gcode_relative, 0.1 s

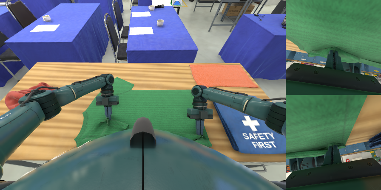R 315 -289 828, -78 -1 -63, 1 -100 0, 4. L 396 190 829, -71 -1 -70, 0 -100 2, 4. Base. Head 0 52. Camera 104 0 1405, 62 0 -79, 0 -100 0

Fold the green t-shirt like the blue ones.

T1 G91 G1 X0.4 Y-0.6 Z-0.1 A0.0 B0.0 C0.0 S2.7
T2 G91 G1 X-0.1 Y0.0 Z-0.4 A0.0 B0.0 C0.0 S3.0
